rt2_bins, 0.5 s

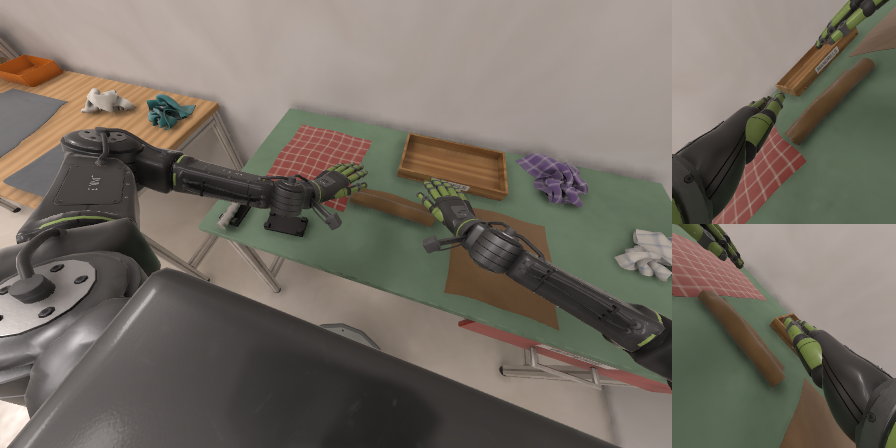R 491 -108 915, 31 12 -94, 87 37 33, 30, tips 56 104 75, 27 144 97, 5 154 102, -18 145 98, -40 123 85. L 468 143 918, 30 -11 -95, -89 33 -32, 29, tips 55 -104 74, 27 -143 97, 5 -153 101, -18 -145 97, -40 -123 85. Base. Head 20 58. Camera 88 24 1428, 50 18 -85, 34 -94 0

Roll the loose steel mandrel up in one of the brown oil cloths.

0 105 148 95 139 104 151 177 128 128 128 128 128 128 128 128 128 128 128 128 128 128 128 124 94 92 117 100 99 177 128 128 128 128 128 128 128 128 128 128 128 128 128 128 128 128 128 128 128 128
